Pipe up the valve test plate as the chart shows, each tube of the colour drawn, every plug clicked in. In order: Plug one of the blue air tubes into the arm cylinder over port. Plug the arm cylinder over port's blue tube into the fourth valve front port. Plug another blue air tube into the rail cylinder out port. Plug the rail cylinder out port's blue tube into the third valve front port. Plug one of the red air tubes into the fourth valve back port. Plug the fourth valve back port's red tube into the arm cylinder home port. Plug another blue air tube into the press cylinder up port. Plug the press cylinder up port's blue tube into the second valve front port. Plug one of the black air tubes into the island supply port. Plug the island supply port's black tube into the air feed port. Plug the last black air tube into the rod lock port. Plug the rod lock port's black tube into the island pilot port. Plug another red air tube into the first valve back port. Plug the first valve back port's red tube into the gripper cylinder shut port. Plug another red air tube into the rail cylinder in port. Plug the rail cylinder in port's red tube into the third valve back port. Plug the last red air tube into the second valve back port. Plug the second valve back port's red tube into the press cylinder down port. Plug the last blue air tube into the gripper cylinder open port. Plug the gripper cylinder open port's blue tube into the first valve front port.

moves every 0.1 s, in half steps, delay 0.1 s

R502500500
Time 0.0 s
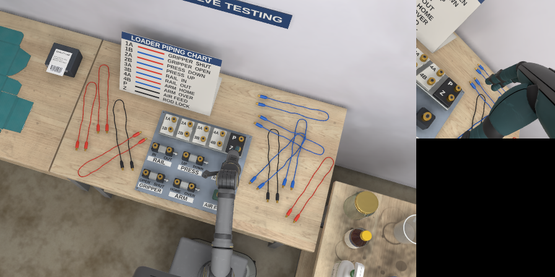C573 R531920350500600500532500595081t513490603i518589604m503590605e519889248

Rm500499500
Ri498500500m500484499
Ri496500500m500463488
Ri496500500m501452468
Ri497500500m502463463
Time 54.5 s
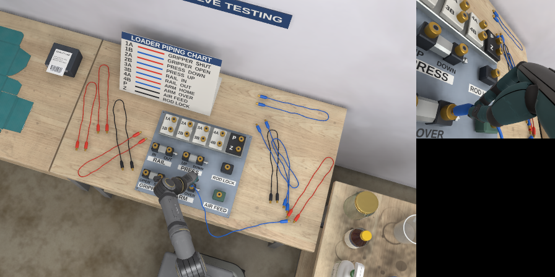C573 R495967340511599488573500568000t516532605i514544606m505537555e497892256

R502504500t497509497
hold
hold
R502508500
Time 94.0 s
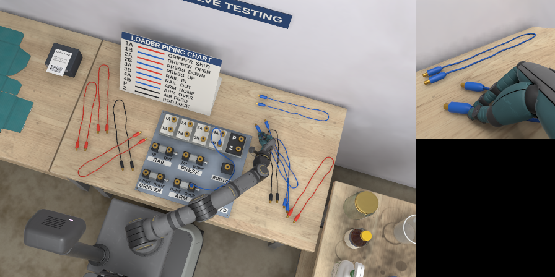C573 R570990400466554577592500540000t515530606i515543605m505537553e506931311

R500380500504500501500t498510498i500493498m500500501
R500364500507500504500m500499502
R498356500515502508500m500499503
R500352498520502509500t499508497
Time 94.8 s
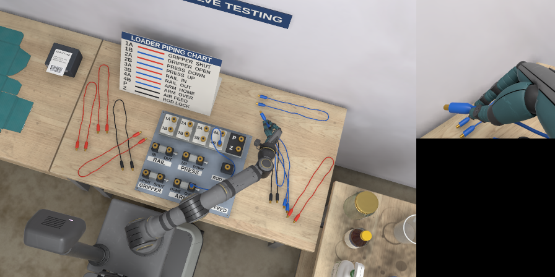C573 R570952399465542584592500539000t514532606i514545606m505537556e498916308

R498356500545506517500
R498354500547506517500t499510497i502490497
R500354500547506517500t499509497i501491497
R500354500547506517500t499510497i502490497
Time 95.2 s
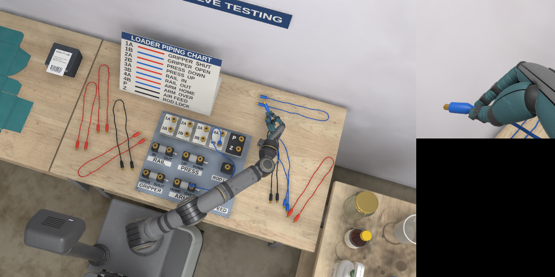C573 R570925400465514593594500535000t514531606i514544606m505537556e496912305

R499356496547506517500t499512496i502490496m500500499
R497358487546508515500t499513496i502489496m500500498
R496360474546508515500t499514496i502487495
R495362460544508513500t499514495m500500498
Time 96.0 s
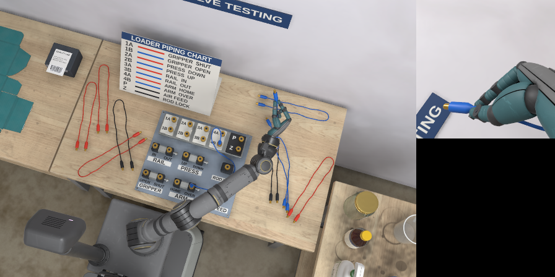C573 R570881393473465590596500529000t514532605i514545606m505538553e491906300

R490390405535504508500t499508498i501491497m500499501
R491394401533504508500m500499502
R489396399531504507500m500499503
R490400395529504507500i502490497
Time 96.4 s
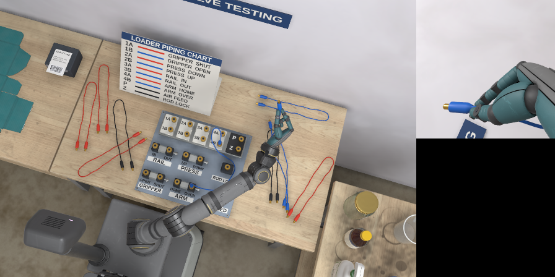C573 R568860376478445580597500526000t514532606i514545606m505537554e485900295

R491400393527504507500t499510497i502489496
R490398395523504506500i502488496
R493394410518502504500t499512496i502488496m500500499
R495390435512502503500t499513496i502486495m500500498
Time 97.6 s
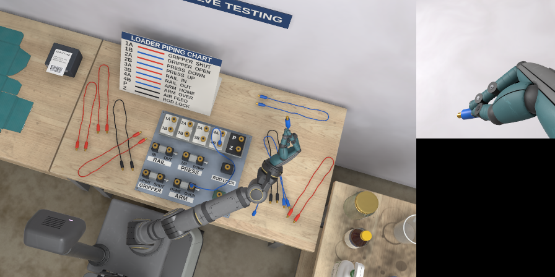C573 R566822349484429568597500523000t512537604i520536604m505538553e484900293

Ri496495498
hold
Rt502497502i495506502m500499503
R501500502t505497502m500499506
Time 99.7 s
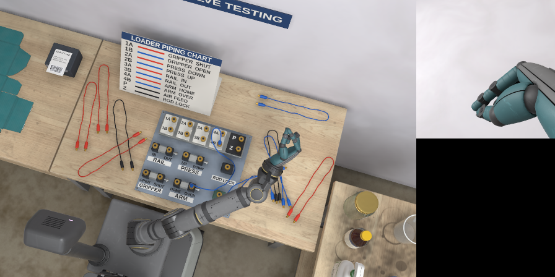C573 R566822349484429568597500523000t508538603i517540605m505537560e485900293

R500562484479494495500t503487501i499513502m500500502
R495580468462490489500t502486501i498513501
R491592453445484483500t501491500
R483602442431482479500t501496500
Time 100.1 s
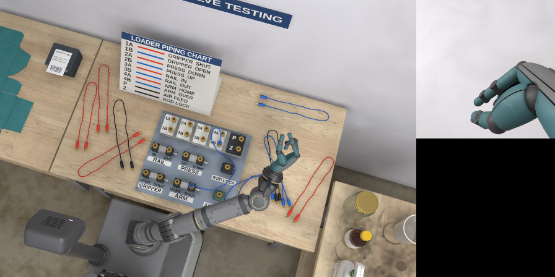C573 R566832346479438576597499526004t510527604i516550607m505537562e481898290

R477612441426480476500i499503499
R471622442422480473500i499500499
R470630444423478471500i499500500
R468632445423478469500t501501501i499499500
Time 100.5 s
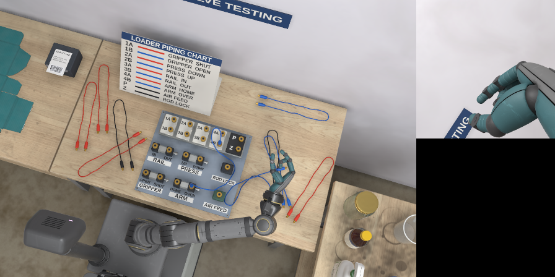C573 R562851337465476590593499536008t511525604i515553606m505537562e482898284

R471634448425478468500i498499500
R475634451426478464500
R483632453427478462500t501501500
R490630456428478458500
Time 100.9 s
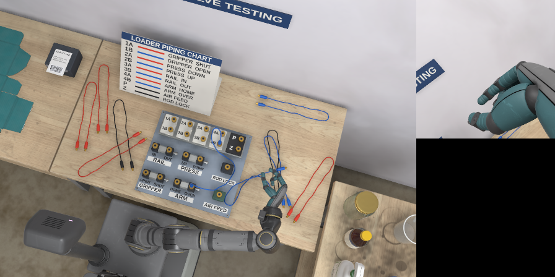C573 R557871329455515588589500546007t512525605i513553606m505537562e484900281

R501624463430478459500
R509618469432478457500
R520610478433478455500
R528606484434478451500
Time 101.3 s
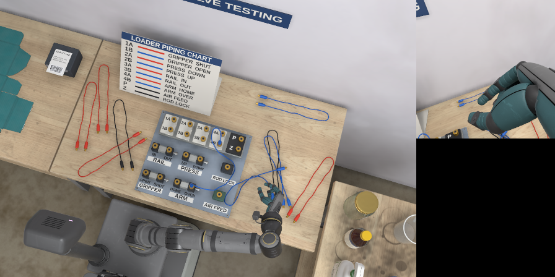C573 R557895321455561565582500557006t513526604i513553606m505537562e487902281

R542608489437480452500
R560616492443482454500
R574626493457486463500
R581634495473490475500
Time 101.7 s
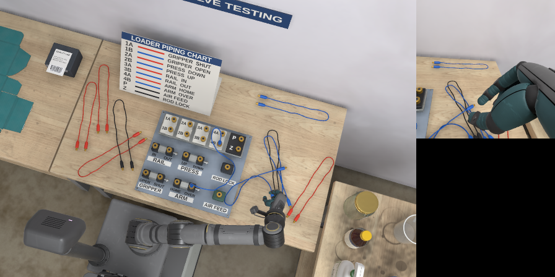C573 R565914318469588536575500566006t513526604i513553606m505537562e488902285

R579642496486494488500
R573646497493498494500
R562652498
R549654499
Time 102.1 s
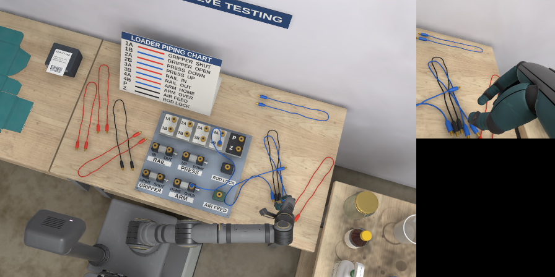C573 R577937317475593526573500569006t513526604i513553606m505537562e494908286

R533652500
R520644501
R510624500
R504600501
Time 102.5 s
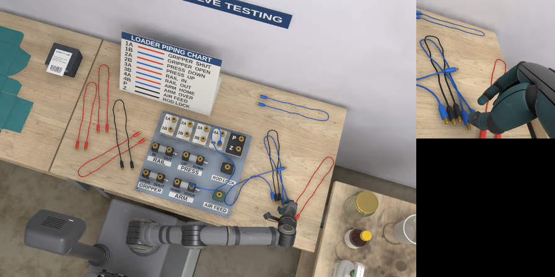C573 R583961317475593526573500569006t513526604i513553606m505537562e499913285

R500566500
R500536502
hold
R500502502
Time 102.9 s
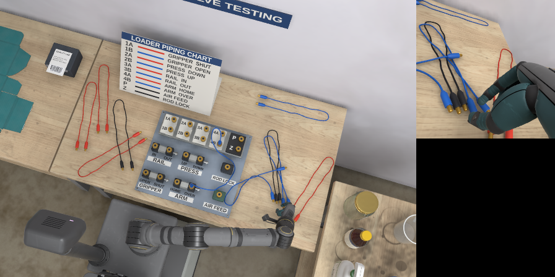C573 R583972317475593526573500569006t513526604i513553606m505537562e501915284

hold
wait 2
R500500502500502500500
R499500506503512503500
R497500512505526503500
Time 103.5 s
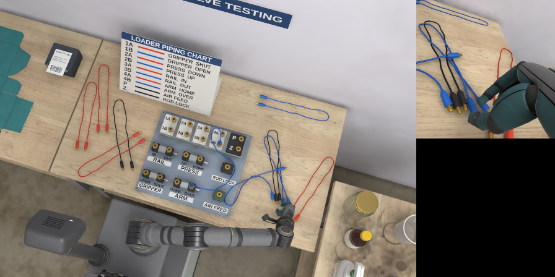C573 R583973317475593526573500568006t513526604i513553606m505537562e501915284

R495498521511544505500
R492498527513558505500
R488500534517570506500
R486500540518578504500
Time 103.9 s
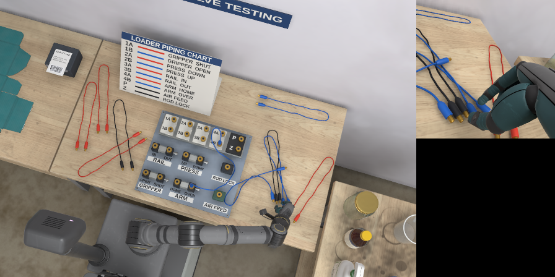C573 R583973320479591535585499553006t513526604i513553606m505537562e496910285

R484500550520580503500
R483500555520582501500
R479502561520582501500
R479502563521582499500
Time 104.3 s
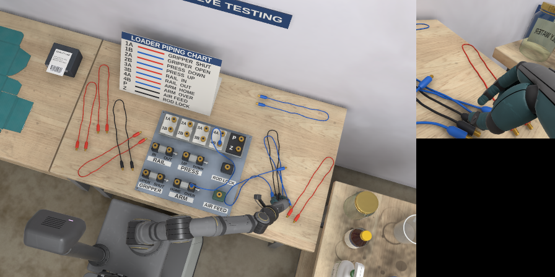C573 R581972328499585552600497506006t513526604i513553606m505537562e487901289

R479502561517576496500
R482502559515570495500
R484500558516566494500
R482498566519570490500e460504597
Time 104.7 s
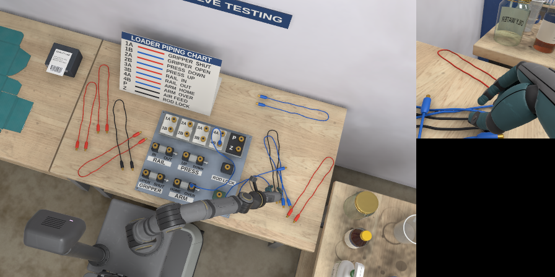C573 R578973338523580556594498465006t513526604i513553606m505537562e479897298

R482496568520576486500
R479500569518580486500
R478504567518580486500
R479504561518580484500
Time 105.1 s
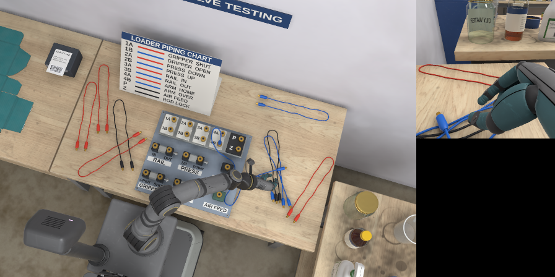C573 R577972347547572551575498434006t513526604i513553606m505537562e474898312

R482510551516578483500
R486524540512572484500
R491540531507560487500
R494554517501540494500
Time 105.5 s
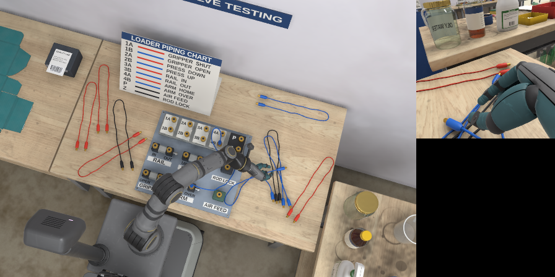C573 R574974356573562529536501407006t513526604i513553606m505537562e476905323

R498554510498520500500
R500538502
hold
R500506498500500502500
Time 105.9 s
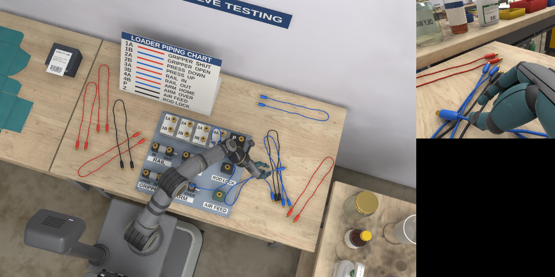C573 R574982357577561519524500403006t513526604i513553606m505537562e480914331

hold
hold
R514506503
R528516505500498500500
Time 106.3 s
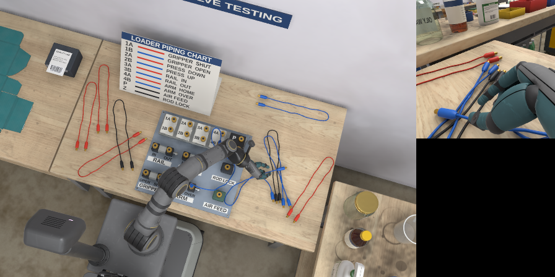C573 R574982357576562519524500403006t513526604i513553606m505537562e480914331

R541528508
R546538507
R537536507500498500500
R526530504
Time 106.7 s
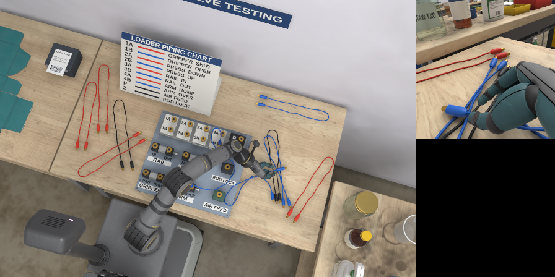C573 R580987358576562519525500403006t513526604i513553606m505537562e483919332

R512518503500498500500
R504508501
hold
hold
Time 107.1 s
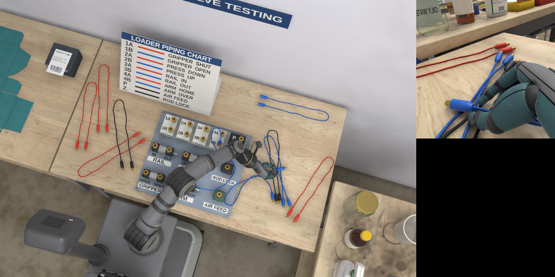C573 R582990359576562520525500403006t513526604i513553606m505537562e486922333

hold
hold
hold
R500498498
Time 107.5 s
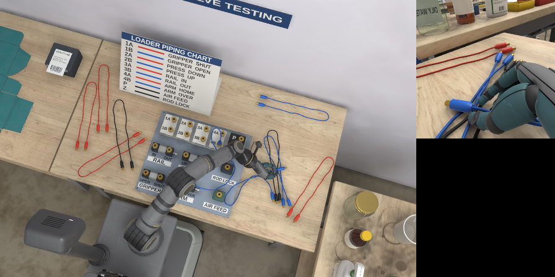C573 R582990359576562520525500403006t513526604i513553606m505537562e486922333

hold
hold
hold
hold
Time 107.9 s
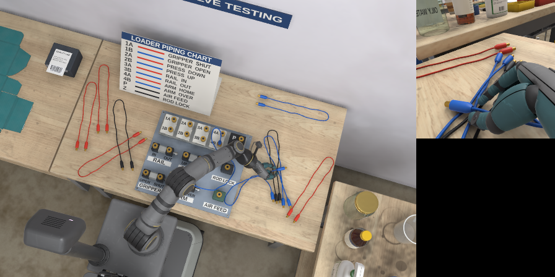C573 R582990359576562520525500403006t513526604i513553606m505537562e486922333

hold
hold
hold
hold
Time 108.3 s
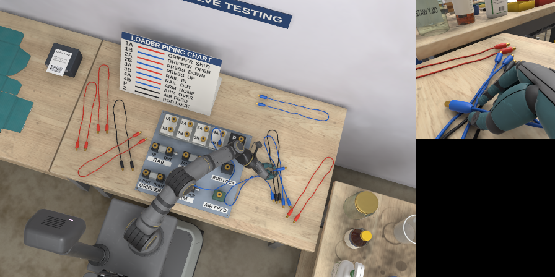C573 R582990359576562520525500403006t513526604i513553606m505537562e486922333

hold
R500500500
R500502502t500503500i500496500
Rt500505500i501494500
Ri501494500
Rt500505500i501493500
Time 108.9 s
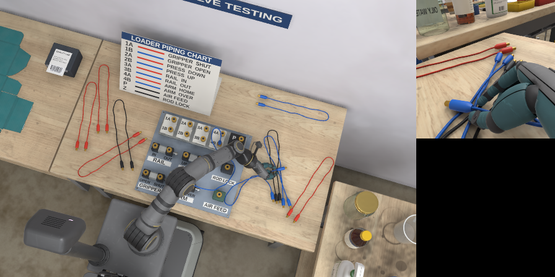C573 R582990359576562520525500403004t513527605i513551606m505537562e486922333

Rt500505500i501494499
Rt500505500i501494499
Rt500506500i501494499
Rt500507499
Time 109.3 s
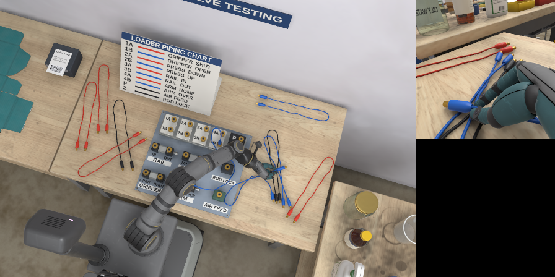C573 R582990359576562520525500403000t513532605i514545606m505537562e486922333

hold
Rt500508497i501492497
Rt501511496i502488496m500500497
Rt501512495i502486495
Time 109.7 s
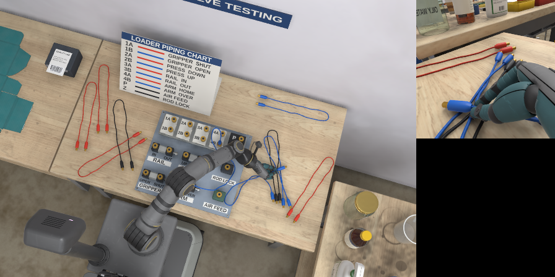C573 R582990359576562520525500403000t513534605i514545606m505537562e486922333

hold
Rm500500497
hold
Rm500500497
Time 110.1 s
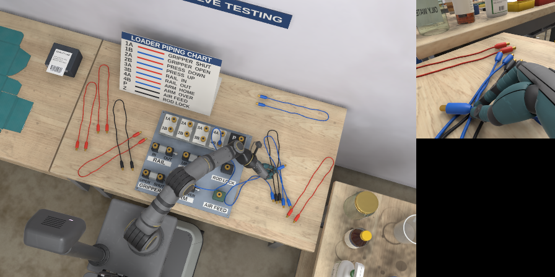C573 R582990359576562520525500403000t513533605i514543605m505537559e486922333

Rm500500497
hold
Rm500500498
R498488500m500500498
